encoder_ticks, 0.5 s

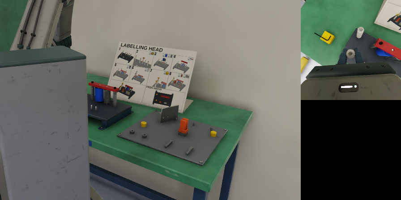R joints 60 29 31 111 -53 16 -135, 541 -333 130, 45 -30 -85, -56 -83 0, 23. Torso joints 531. Base. Camera -563 118 497, 72 -60 -36, -62 -78 5
2726,2379,2400,3313,1447,2235,517,23,531,0,0,2048

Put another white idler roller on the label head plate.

2583,2414,2220,3332,1335,2131,659,0,531,0,0,2048
